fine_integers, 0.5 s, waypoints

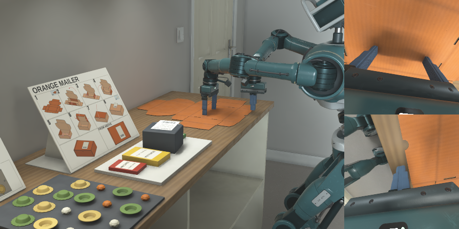R 371 -53 32, -2 0 -100, 100 -1 -2, 0. L 565 7 15, 1 0 -100, 1 100 0, 110. Base. Camera -134 1888 548, 41 -87 -27, -90 -43 0
37117,-5263,3246,-22216,-22063,226,0,56467,686,1480,109,31316,-6,10999,0,0,0

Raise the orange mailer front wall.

37385,-5165,1883,-22197,-22059,256,0,56382,649,-19,116,31366,-53,11000,-9,22,0
